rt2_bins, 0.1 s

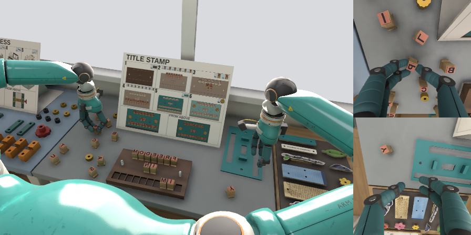R 466 -321 904, 0 -1 -100, 99 15 0, 28, tips 0 -23 145, 12 22 147, -12 22 147. L 523 274 837, 0 1 -100, -8 -100 -1, 11, tips 0 15 145, 12 -16 147, -12 -11 146. Base. Camera -77 -196 1451, 76 19 -63, 25 -97 1

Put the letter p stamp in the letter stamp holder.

0 128 128 128 128 128 128 198 128 128 128 128 128 128 128 128 128 123 120 140 127 127 117 235 128 128 128 128 128 128 128 128 128 128 128 128
